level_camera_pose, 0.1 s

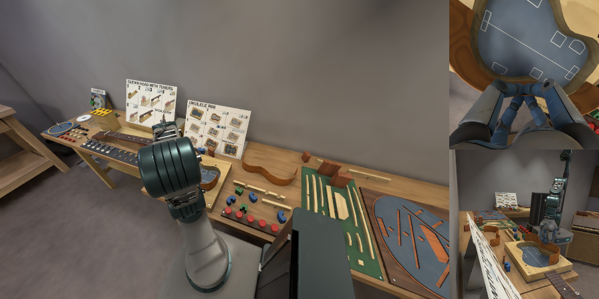R -198 585 428, 1 100 -1, 80 -2 -60, 0, tips 0 -10 156, 11 0 156, 0 9 156, -10 0 155. Base. Head -69 43. Camera 694, 0 68 73, 100 0 0
R450646357501600499580498440000t500500500i500500500m500500500r500500500 B500500500 E500500

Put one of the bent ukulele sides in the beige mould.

R450647357501600499580499440000t500525483i460498466m501461468r539498466
